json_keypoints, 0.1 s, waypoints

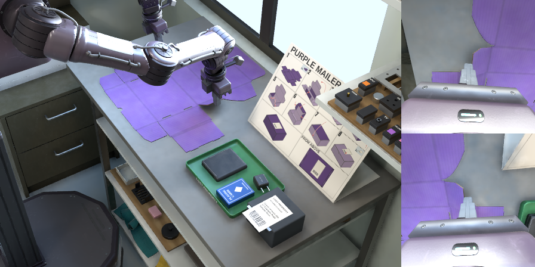R 618 -188 57, 14 7 -99, 1 -100 -7, 0. L 616 192 57, 14 -7 -99, -1 -100 7, 0. Base. Camera -206 -1352 1282, 39 60 -69, 84 -54 1
{"right": {"points": [601.6, -196.0, 175.1, 617.8, -177.8, 57.2, 618.0, -197.8, 55.8]}, "left": {"points": [599.3, 201.0, 175.5, 616.2, 182.2, 57.7, 616.4, 202.1, 56.3]}, "base": [0.0, 0.0, 0.000]}

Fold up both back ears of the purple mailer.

{"right": {"points": [601.7, -200.0, 172.1, 618.4, -182.0, 54.2, 618.5, -202.0, 52.9]}, "left": {"points": [599.8, 205.9, 172.2, 616.4, 186.8, 54.5, 616.6, 206.7, 53.0]}, "base": [0.0, -0.2, -0.001]}
